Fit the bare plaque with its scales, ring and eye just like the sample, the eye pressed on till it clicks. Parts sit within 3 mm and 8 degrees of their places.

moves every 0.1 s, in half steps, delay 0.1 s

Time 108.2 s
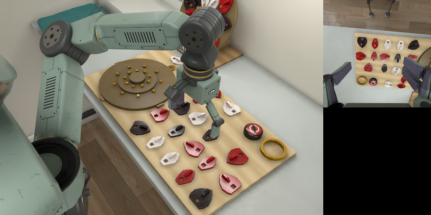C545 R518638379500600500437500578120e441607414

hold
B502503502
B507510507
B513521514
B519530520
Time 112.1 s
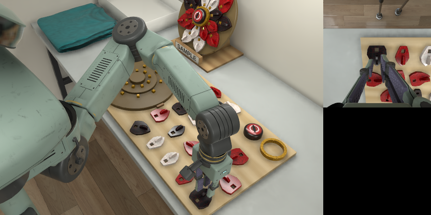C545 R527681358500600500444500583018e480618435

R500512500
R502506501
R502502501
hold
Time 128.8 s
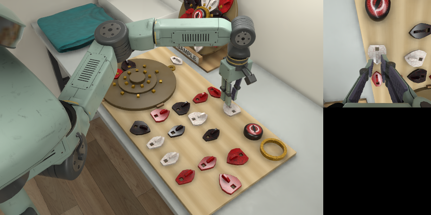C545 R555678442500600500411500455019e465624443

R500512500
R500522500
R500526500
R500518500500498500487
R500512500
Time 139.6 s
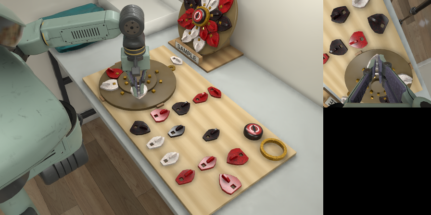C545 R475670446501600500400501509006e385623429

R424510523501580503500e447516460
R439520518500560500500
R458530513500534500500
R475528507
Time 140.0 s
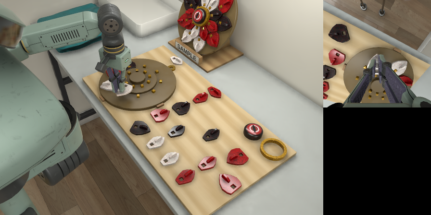C545 R461673450501600500417501556006e375629422

R491516504499504502500
R499506502
hold
R500500500502500501500
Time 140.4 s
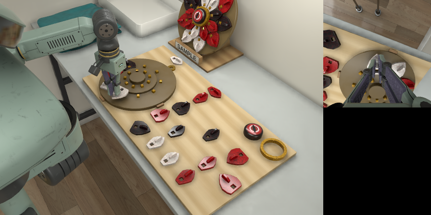C545 R459676451500600499419501559006e375630422

hold
hold
R500508500
R500516500
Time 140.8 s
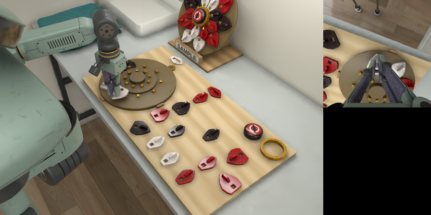C545 R459676451500600500419500559006e375630422

R500520500
R500516500
R500510500
hold
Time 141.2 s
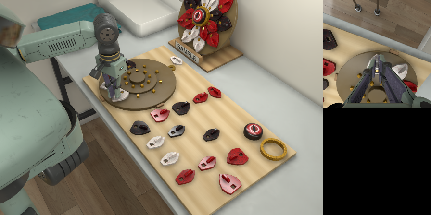C545 R459680451500600500419500559006e375632422

hold
R500500500500500500509
hold
hold
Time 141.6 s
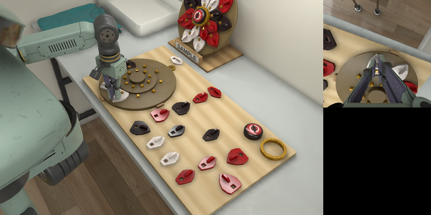C545 R459680451500600500419500559011e375632422

hold
hold
hold
R500490500
R505478496
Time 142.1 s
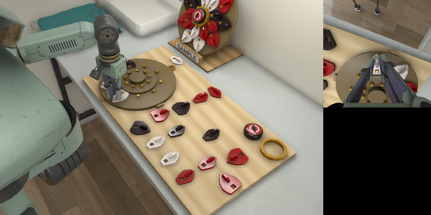C545 R459680451500600500419500559015e375632422

R527460481
R554454462500504500504
R581466443500508500500
R595488430500512500500
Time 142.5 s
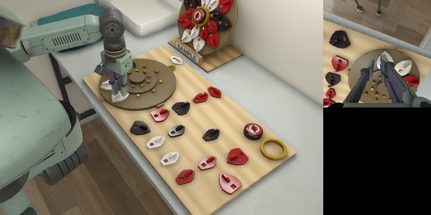C545 R469671444500600500421500561019e382626427

R604498424498516499500
R607500423498518499500e599470552
R608500421498518499500
R608500421500516500500
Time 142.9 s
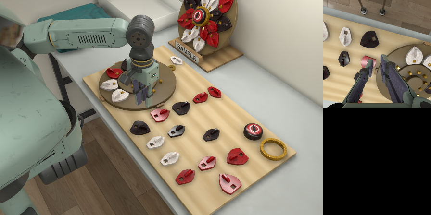C545 R491671428499600500428499570019e402619438

R607500423499516497500
R607500423499516497500
R606500425498518499500
R609500422500518500500
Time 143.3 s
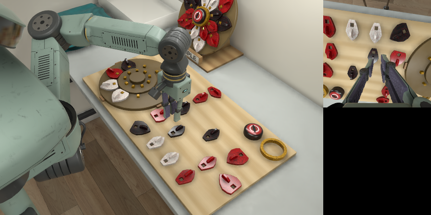C545 R513671413499600500437500578019e429615445

R608500424499518497500
R607502423499516497500
R606502425499516497500
R606506425501516498500
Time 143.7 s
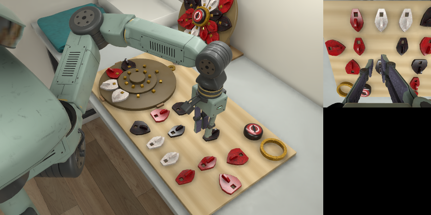C545 R535671397499600500447500585019e458613442

R586520439501512498500
R565532454499506497500
R537532475
R516524493
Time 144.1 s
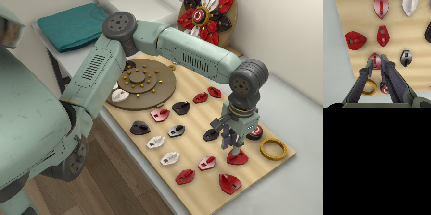C545 R549676386500600500452500588019e475616437

R502512501
Re498496499
R499500502500502500500
hold
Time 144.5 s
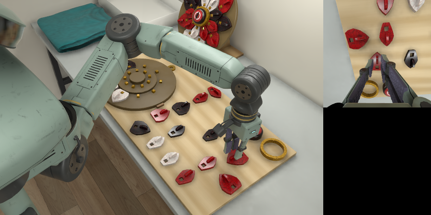C545 R550678386500600500452500588019e475616437

R500500500500500500500
R500500500
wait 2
R502512501
R502524501
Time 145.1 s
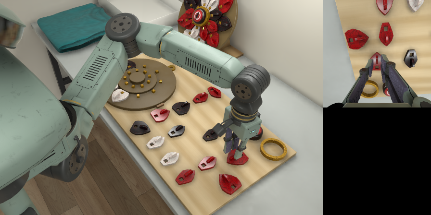C545 R550678387500600500452500588019e475616437

R500526500500502500500
R500518500500502500487
R500510500
R500506500
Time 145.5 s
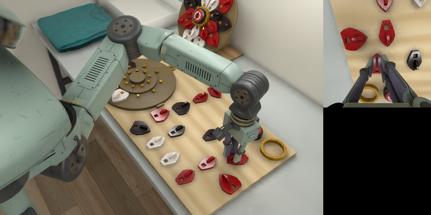C545 R550682387500600500453500588015e475618438

R500504500
hold
hold
R500492500500500500497
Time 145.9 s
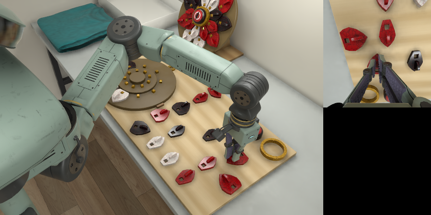C545 R550683387500600500453500588006e475618438

R496478502
R481452517500496500500
R459434534500492500500
R436444555500478500500
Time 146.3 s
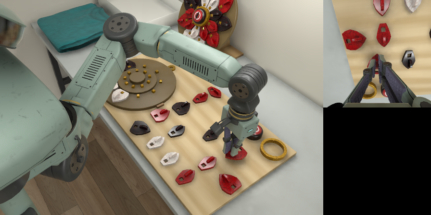C545 R546674390500600500450500587006e470614439

R415466571500464500500
R406486580499456502500
R401496584499450502500
R402500582499448502500
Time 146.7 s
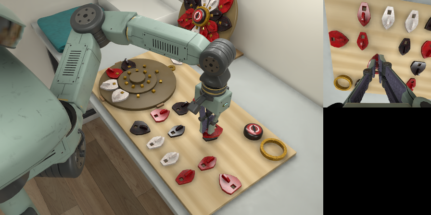C545 R527670405500600500427501569006e445612444

R403500580502448501500e371490495
R402500582502448501500
R402500582499448502500
R402502582499450502500
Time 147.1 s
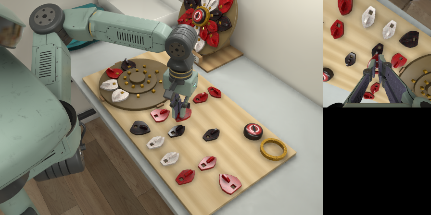C545 R507669422501600500407501537006e418611441

R402502582501450503500
R405502581501450503500
R409504579500452500500
R422518568500464500500e427508463
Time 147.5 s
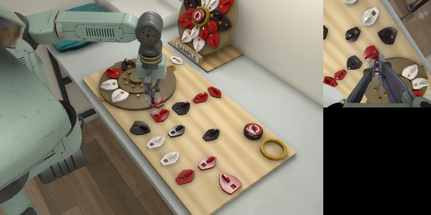C545 R489670436500600500400500507006e401613435

R439530550502478501500
R468528528
R487520511
R498510503
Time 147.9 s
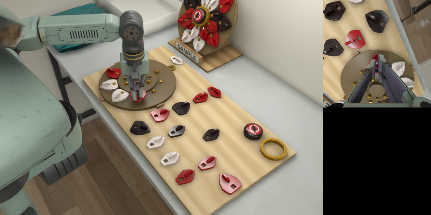C545 R478675446500600500400500493006e389616429

hold
hold
R501500498
hold
hold
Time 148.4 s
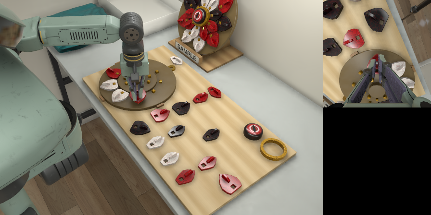C545 R478676445500600500400500493006e389616430

hold
R500508500
R500516500
R500520500
R500516500
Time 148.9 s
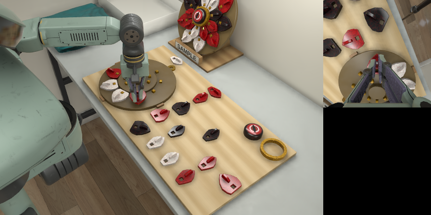C545 R478678445500600500400500493006e389617430

R500512500
hold
hold
R500500500497500501509
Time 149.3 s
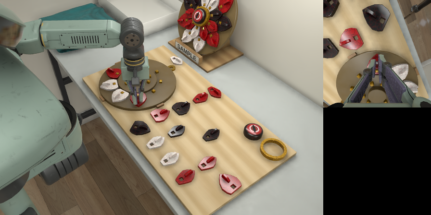C545 R478680445500600501400500493006e389617430

hold
R500500500500500500500
hold
hold
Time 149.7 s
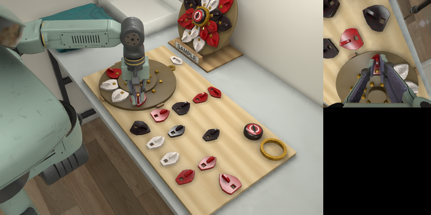C545 R478680445500600500400500493015e389618430

hold
R500494500
R499488497
R501472494500498500500
R504462486500494500500
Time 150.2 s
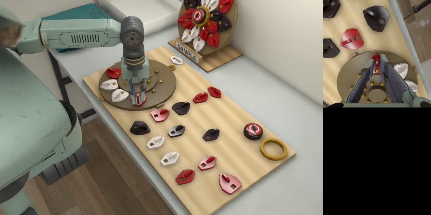C545 R478678445500600500400500493015e389616430

R506462469500478500500
R509474452500458500504
R512486442500436500500e506490501
R513496438500420500500e509498505
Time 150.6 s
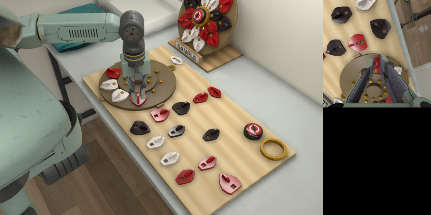C545 R480671438500600500404500472019e390611429

R512502440498414499500e514504508
R513504438498412499500e514492504
R512508440498416499500e517502510
R511516444500426500500e517498510
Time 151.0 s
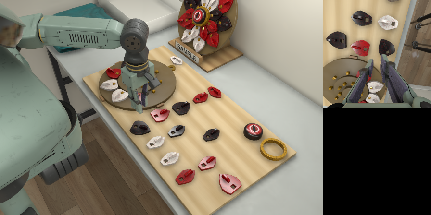C545 R482672425500600500437500422019e393611430

R509524457500450500500
R505530471500472500500
R504524486
R500514496498496499500
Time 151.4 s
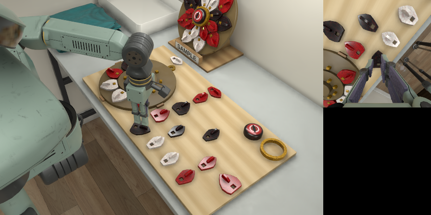C545 R484677417500600501465501406019e395610431

R500504500
hold
hold
hold
hold
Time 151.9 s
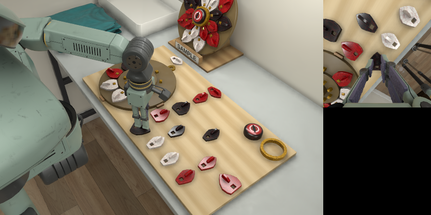C545 R484678417500600500465500406019e395610431

R500512500500502500500
R498524499500504500500
R498526499
R500520500500500500487
R500512500
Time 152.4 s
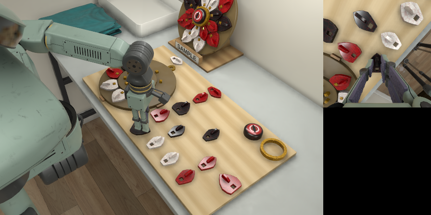C545 R484682417500600500464500407019e395612432

R500506500
hold
hold
hold
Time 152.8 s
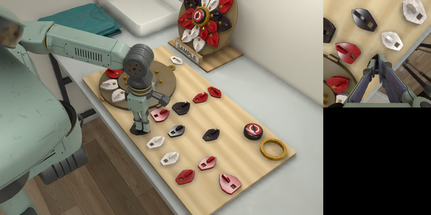C545 R484683417500600500464500407006e395612432

R500490500
R500476504500502500497
R508452523500504500500
R517436547500508500500
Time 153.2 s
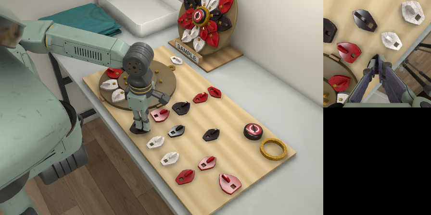C545 R484680417500600500463500407006e395611432

R529444579500522500500
R536466602500538500500
R541488613500548500500
R540502611502548501500
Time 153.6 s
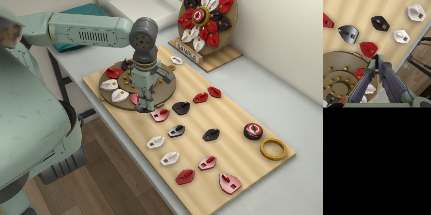C545 R490670435500600499446500416006e401614436

R534520593502536501500
R526532575502524501500
R515532543
R506522517503504499500
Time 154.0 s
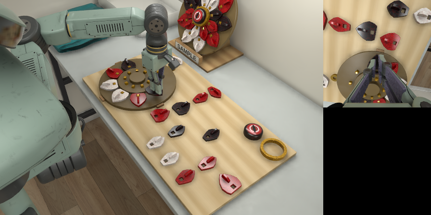C545 R496674453499600499429499430006e407619440

R502510501
R500504500
hold
hold
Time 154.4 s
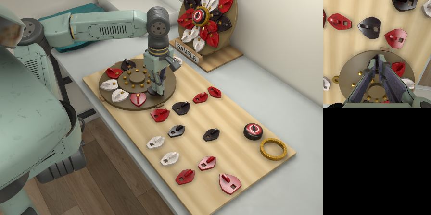C545 R496676453500600500428500431006e407620441

hold
R500508500
R499516502
R499520502
R500516500
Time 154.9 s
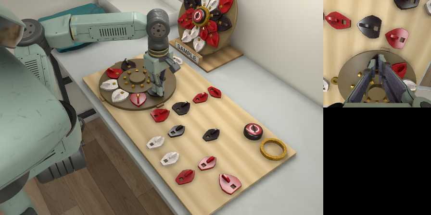C545 R496679454500600500428500430006e407621441

R500510500
hold
hold
hold
R500500500500500500509
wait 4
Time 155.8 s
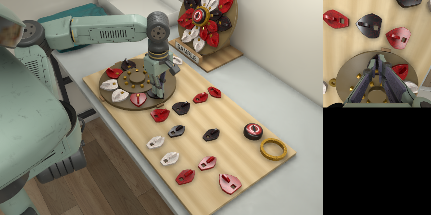C545 R496680454500600500428500430006e407622441

hold
hold
hold
hold
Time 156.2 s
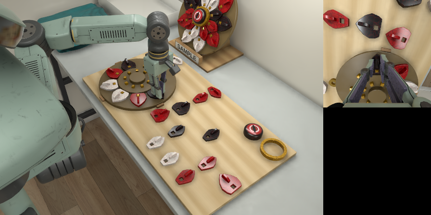C545 R496680454500600500428500430015e407622441

hold
R500496500
R500492500
R500482500
R501472498500498500500
R503466488500492500500
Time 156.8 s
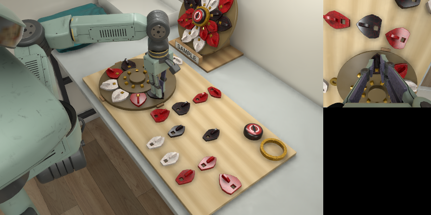C545 R496677454500600500428500430015e407620441

R504468477500480500504
R506478469500454500500
R507486465500430500500
R509492461500416500500
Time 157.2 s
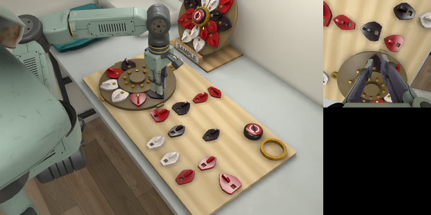C545 R497672449500600500446500416019e408614439

R508498458500412500500e503480495
R507504460498410499500e504498500
R507508460498412499500e506498501
R507514465500420500500e508512507
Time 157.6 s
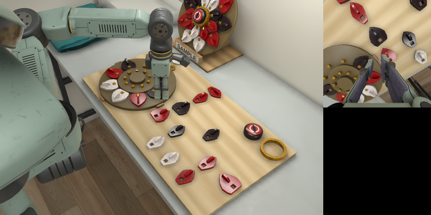C545 R499672441500600500505500400019e409611438

R507520467500432500500e507514508
R505524480500458500500e506510506
R503524488500480500500
R500518496
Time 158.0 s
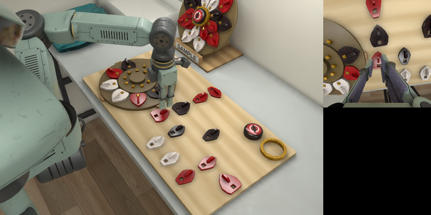C545 R500676435500600500544500410019e410613440

R501510498
R500504500
hold
hold
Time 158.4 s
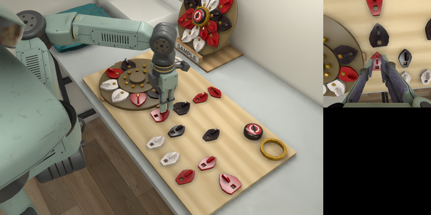C545 R500678434500600500545500411019e410614440

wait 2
R500512500500498500500
R498524499
R498524499
R500518500500500500487
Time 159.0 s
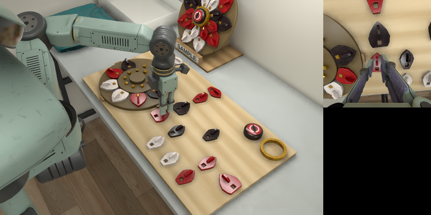C545 R500681434500600500546500411019e410615440

R500512500
hold
R500502500
hold
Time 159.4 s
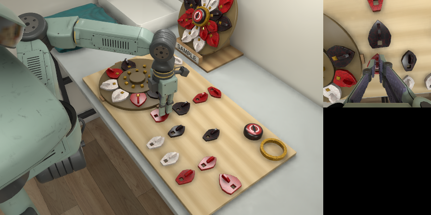C545 R500683434500600500546500411007e410616441

hold
R500492500
R501478503500500500497
R503452523500502500500
